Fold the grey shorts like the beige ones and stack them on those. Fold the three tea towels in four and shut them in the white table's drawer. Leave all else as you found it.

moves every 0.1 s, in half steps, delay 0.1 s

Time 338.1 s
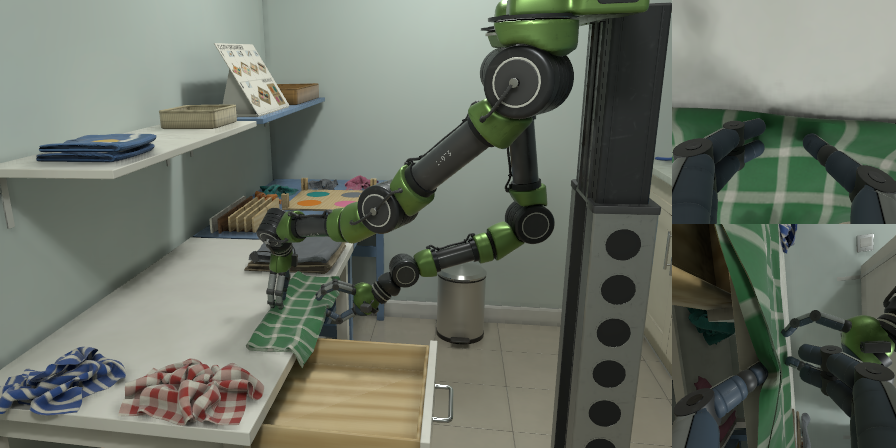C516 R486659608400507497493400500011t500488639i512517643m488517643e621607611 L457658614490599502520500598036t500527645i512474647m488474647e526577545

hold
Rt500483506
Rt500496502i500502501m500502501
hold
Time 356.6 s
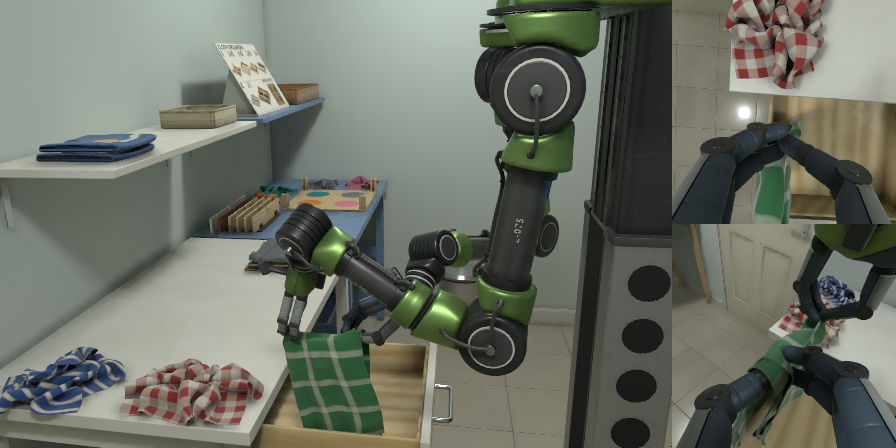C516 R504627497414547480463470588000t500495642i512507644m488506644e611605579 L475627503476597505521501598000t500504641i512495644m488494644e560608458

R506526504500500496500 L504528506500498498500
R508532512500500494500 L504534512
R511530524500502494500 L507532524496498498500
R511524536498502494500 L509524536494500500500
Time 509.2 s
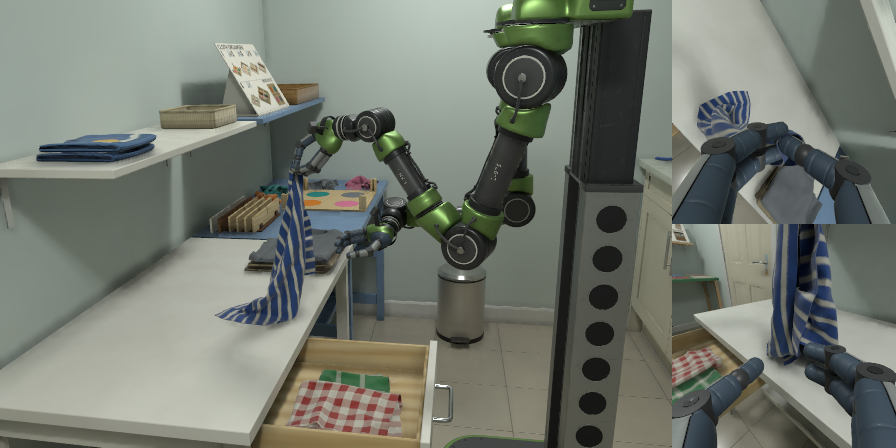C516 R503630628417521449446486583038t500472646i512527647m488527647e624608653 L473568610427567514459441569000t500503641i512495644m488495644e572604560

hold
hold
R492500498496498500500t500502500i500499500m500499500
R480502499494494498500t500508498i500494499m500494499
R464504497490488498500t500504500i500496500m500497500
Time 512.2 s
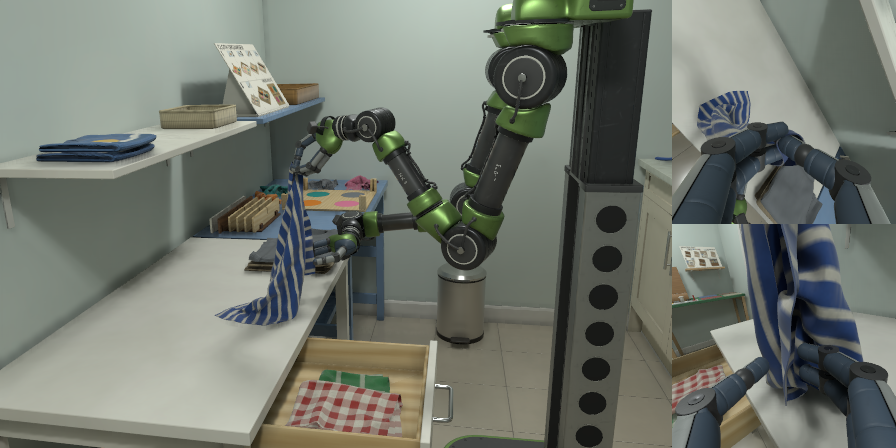C516 R479633619428514432432500573027t500477645i512521647m488522647e590605658 L473568610427567514459441569000t500503641i512495644m488495644e572604560

hold
R500498498
hold
Rt500502500i500498500m500498500
Rt500510497i500492498m500492498
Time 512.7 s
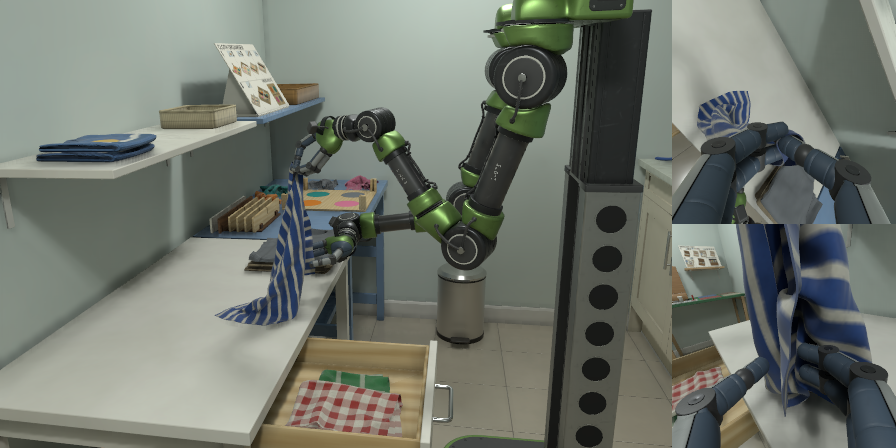C516 R477633618428514432432500573027t500477645i512521647m488521647e589605658 L473568610427567514459441569000t500503641i512495644m488495644e572604560

Rt500503499i500498499m500498499
Rt500511496i500491497m500491497
Rt500499502i500499501m500499501
Rt500501500i500499500m500499500
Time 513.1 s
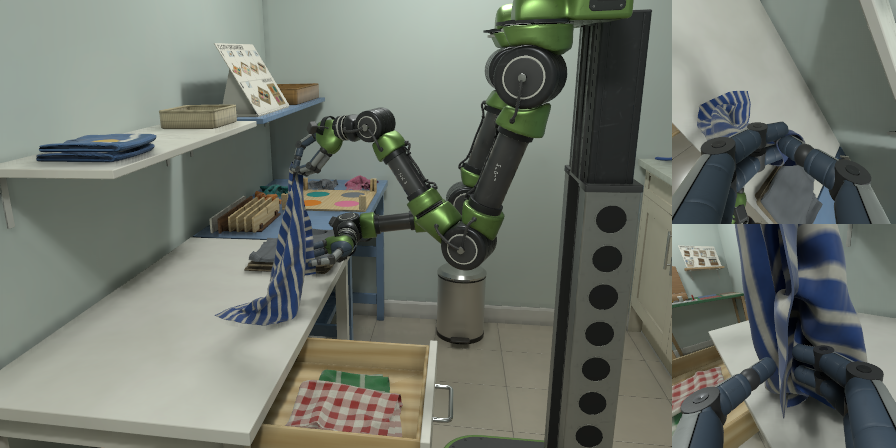C516 R477633618428514432432500573011t500486643i512514645m488514645e589605658 L473568610427567514459441569000t500503641i512495644m488495644e572604560

Rt500509497i500492498m500492498
Rt500501500i500499500m500499500
Rt500508497i500494498m500494498
Rt500497502i500502501m500502501
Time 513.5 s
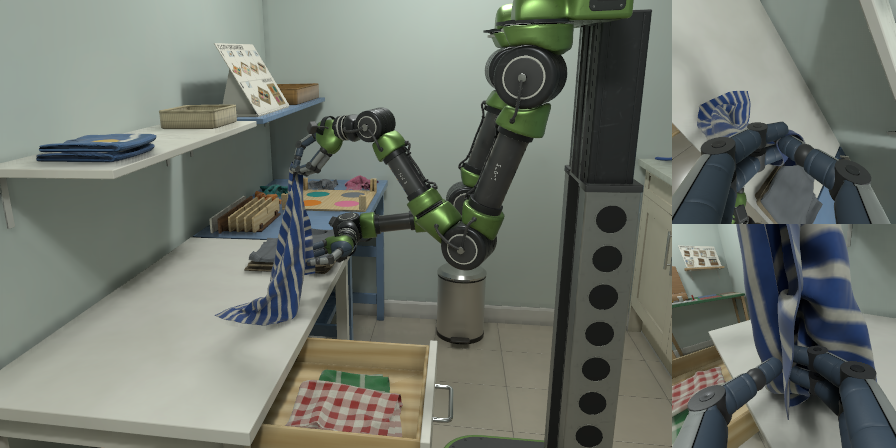C516 R477633618428514432432500573005t500489643i512511644m488511644e589605658 L473568610427567514459441569000t500503641i512495644m488495644e572604560

Rt500504499i500497500m500497500
Rt500495503i500503502m500503502
Rt500506498i500495499m500495499
Rt500497503i500502502m500501502
Rt500504499i500497499m500497499
Rt500495502i500503501m500503501
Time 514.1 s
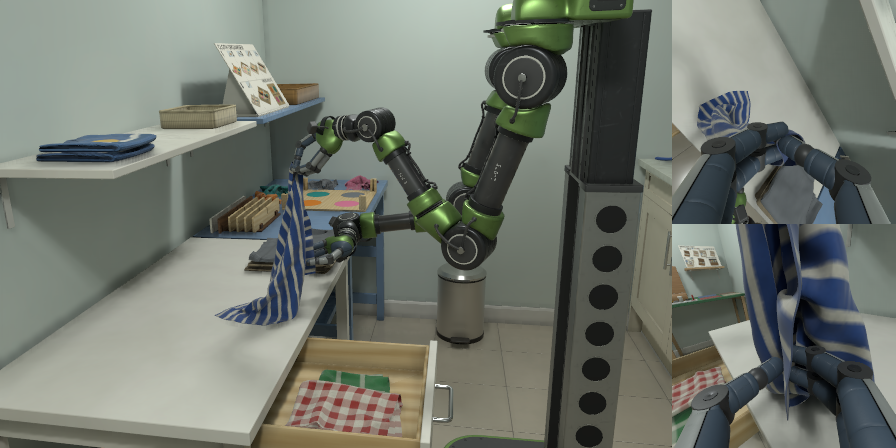C516 R477633618428514432432500573002t500491644i512510645m488510645e589605658 L473568610427567514459441569000t500503641i512495644m488495644e572604560

Rt500502501i500497501m500497501
hold
hold
Rt500504500i500495500m500495500
Rt500504500i500495500m500495500
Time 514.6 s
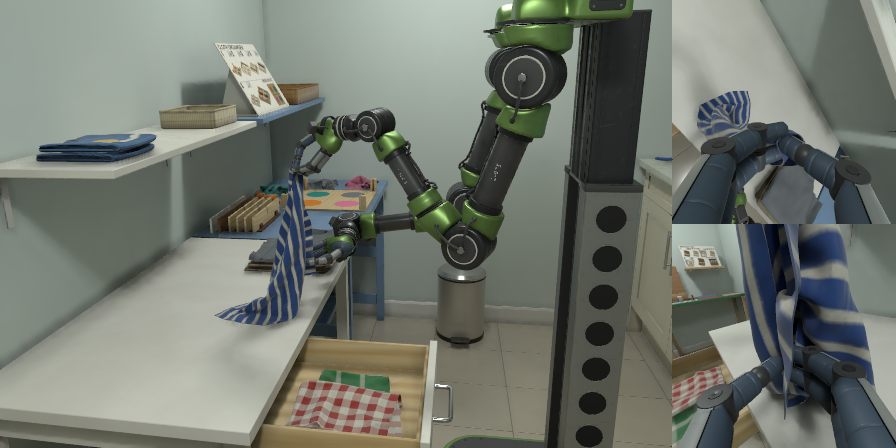C516 R477633618428514432432500573000t500492645i512507647m488507647e589605658 L473568610427567514459441569000t500503641i512495644m488495644e572604560

Rt500505500i500495500m500495500
Rt500506499i500494499m500494499
Rt500506497i500494497m500494497
Rt500516491i500486493m500486493
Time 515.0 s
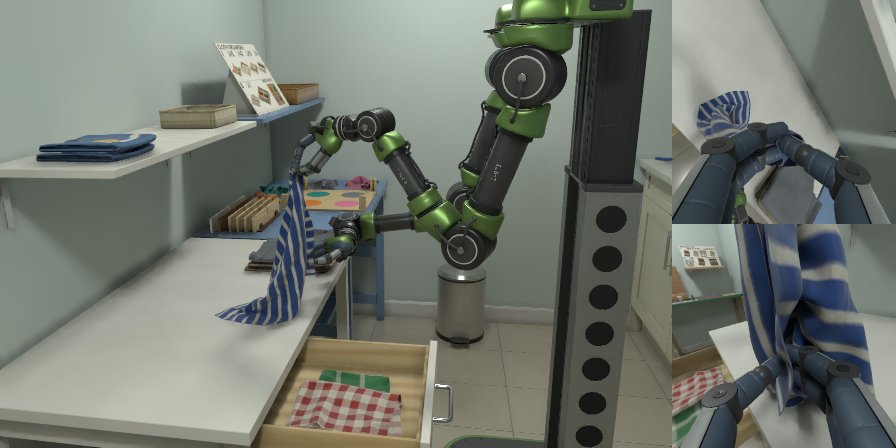C516 R477633618428514432432500573000t500493647i512505648m488505648e589605658 L473568610427567514459441569000t500503641i512495644m488495644e572604560

Rt500525485i500479489m500479489
Rt500527483i500477488m500477488
Rm500478488
hold
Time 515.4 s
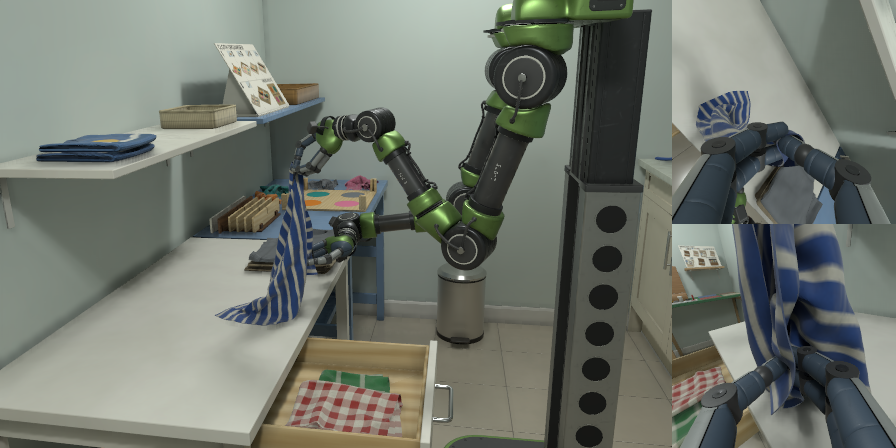C516 R477633618428514432432500573000t500495645i512503647m488504647e589605658 L473568610427567514459441569000t500503641i512495644m488495644e572604560

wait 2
R504492504504500502500 L502496498496504504500
R508482512506502506500 L502496498490506510500
R513470522512504508500 L502494496482510517500
R515460528516506512500 L502492494475514521500
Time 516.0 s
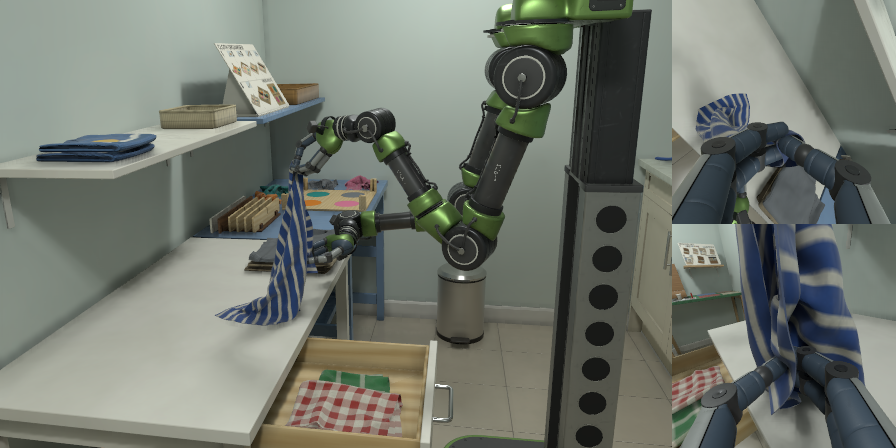C516 R478631620427514433432496574000t500495645i512503647m488504647e591606658 L473568610425564513464443573000t500503641i512495644m488495644e573605560

R517456532520506511500 L504490492471518523500
R517458534520506513500 L502492492469518525500i500513494
R517462536520506513500 L502492492469518527500
R517468536520506513500 L502492492469518527500
